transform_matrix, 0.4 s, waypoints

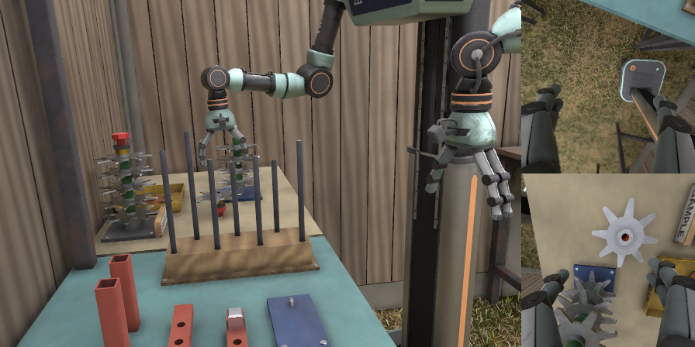R 447 -289 162, -3 3 -100, 99 -11 -4, 112, tips 0 -66 146, 12 64 147, -12 64 147. L 203 363 187, 0 0 -100, 0 -100 0, 126, tips 0 75 145, 12 -74 147, -12 -74 147. Base. Camera 755 866 422, -33 -91 -25, -93 36 -5
right matrix: 0.114 0.993 -0.035 0.447 0.993 -0.113 0.033 -0.289 0.029 -0.038 -0.999 0.162; gripper: 0.112; thumb: 0.000 -0.066 0.146; index: 0.012 0.064 0.147; middle: -0.012 0.064 0.147
left matrix: 1.000 0.002 -0.001 0.203 0.002 -1.000 -0.004 0.363 -0.001 0.004 -1.000 0.187; gripper: 0.126; thumb: 0.000 0.075 0.145; index: 0.012 -0.074 0.147; middle: -0.012 -0.074 0.147
base: 0.000 0.000 0.000

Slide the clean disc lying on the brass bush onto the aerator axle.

right matrix: -0.105 0.994 -0.008 0.494 0.994 0.105 0.001 -0.253 0.002 -0.007 -1.000 0.083; gripper: 0.113; thumb: 0.000 -0.065 0.146; middle: -0.012 0.065 0.147
